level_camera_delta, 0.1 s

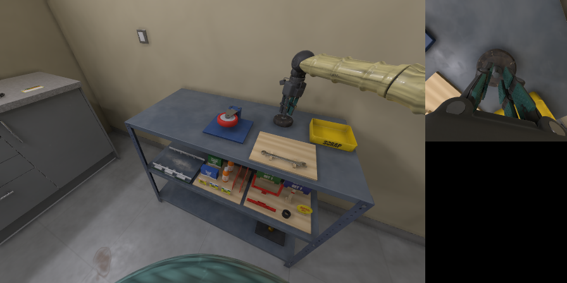R 384 390 717, 0 100 0, 98 0 18, 22. Camera 467, 0 64 77, 100 0 0

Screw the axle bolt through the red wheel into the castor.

R500509500500499500499
